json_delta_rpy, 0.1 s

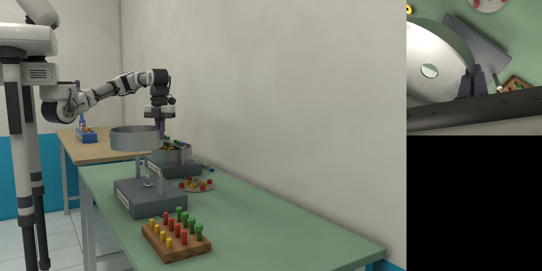R 598 -168 1069, 0 -2 -100, 80 -60 1, 3. Base. Camera 312 -1386 1290, 35 92 -17, 94 -35 1

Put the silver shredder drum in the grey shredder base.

{"arm": {"position": {"x": 5.4, "y": -20.4, "z": -7.2}, "rotation": {"roll": 0.0, "pitch": -0.1, "yaw": -0.2}, "grip": 0.00}}
